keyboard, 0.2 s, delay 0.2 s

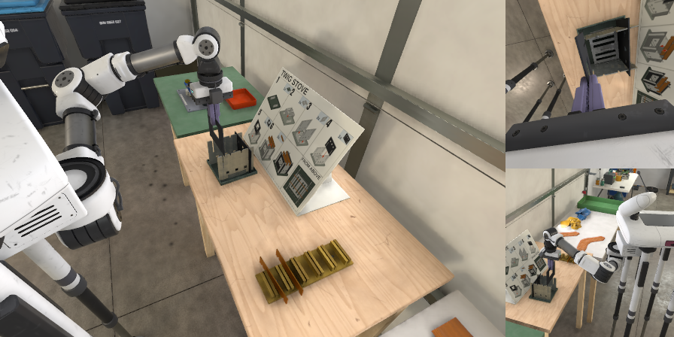R -111 437 711, 1 100 -1, 89 0 45, 2. Base. Camera 653, 1 67 75, 100 -2 0

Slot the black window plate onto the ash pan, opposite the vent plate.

> f14
